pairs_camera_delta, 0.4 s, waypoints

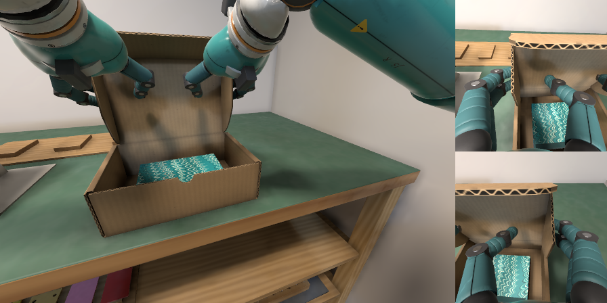R -26 -118 341, -36 12 93, 91 -18 37, 48, tips 0 -31 145, 12 34 147, -12 34 147. L -179 -96 288, -22 10 97, 97 -12 23, 46, tips 0 31 146, 12 -33 147, -12 -32 147. Base. Head -20 25. Camera 1060, 0 -91 -42

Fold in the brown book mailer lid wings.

R: position x=+9 y=-1 z=+4 rotation rx=-0.5 ry=-0.4 rz=-0.4 grip=-8 thumb thumb_x=+0 thumb_y=+0 thumb_z=+0 index index_x=+0 index_y=-8 index_z=-1 middle middle_x=+0 middle_y=-9 middle_z=-2 | L: position x=-12 y=+2 z=-2 rotation rx=-0.1 ry=+0.4 rz=+0.1 grip=-7 thumb thumb_x=+0 thumb_y=+0 thumb_z=+0 index index_x=+0 index_y=+7 index_z=-1 middle middle_x=+0 middle_y=+8 middle_z=-1 | base forward=+0 left=+0 turn_left=+0.0
